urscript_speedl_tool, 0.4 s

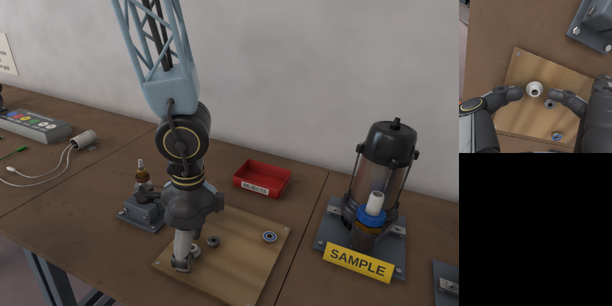R -63 487 452, 1 100 5, 14 -5 99, 41, tips 0 -34 157, 30 115 165, 0 31 160, -30 120 161. Camera 1274, 1 50 87, 100 -3 0

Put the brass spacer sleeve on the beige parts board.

speedl(in_tool([0.021, 0.027, -0.182, 0.01, 0.03, -0.35]), a=5)
rq_move(185)
set_thumb([0.000, 0.000, 0.000])
set_index([0.000, 0.007, -0.005])
set_middle([0.000, 0.000, 0.000])
set_ring([0.000, 0.005, -0.004])
